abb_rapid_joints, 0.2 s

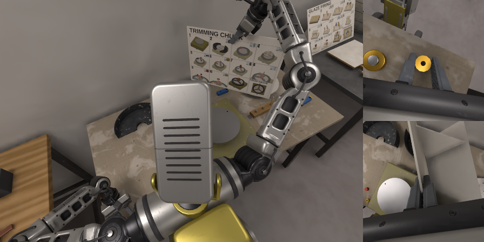R joints 147 54 -125 51 -51 97 -38, 488 -440 435, 41 35 -84, 60 -80 -4, 3. L joints 90 77 -119 133 -76 84 -117, 165 261 25, -58 -12 -81, -20 98 0, 27. Torso joints 278. Base. Camera -103 25 895, 57 -17 -80, -43 -89 -12
T_ROB_R: MoveAbsJ [147.0,54.3,-124.7,51.0,-50.5,96.7,-37.6], vmax, fine, tool0;
T_ROB_R: g_MoveTo 2.8;
T_ROB_L: MoveAbsJ [89.9,76.7,-118.6,133.0,-76.1,83.7,-116.6], vmax, fine, tool0;
T_ROB_L: g_MoveTo 27.0;
Set_torso [277.5];
Set_base [0.0,0.0,0.0];

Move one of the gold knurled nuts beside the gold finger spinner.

T_ROB_R: MoveAbsJ [147.2,54.3,-124.7,51.1,-50.6,96.6,-37.6], vmax, fine, tool0;
T_ROB_R: g_MoveTo 0.2;
T_ROB_L: MoveAbsJ [88.9,76.3,-119.0,132.5,-77.0,82.7,-116.8], vmax, fine, tool0;
T_ROB_L: g_MoveTo 0.0;
Set_base [-0.1,0.0,0.0];
